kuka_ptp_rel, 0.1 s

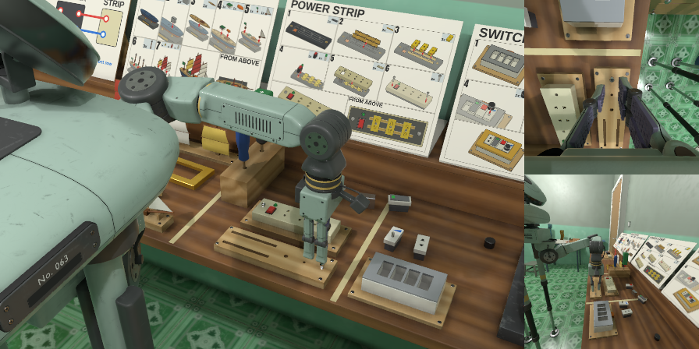R joints -26 105 81 121 72 90 -4, 546 -239 69, 0 1 -100, -100 4 0, 22. Torso joints 587. Base. Camera -268 -514 795, 75 36 -55, 43 -90 -1

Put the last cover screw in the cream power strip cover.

; hold
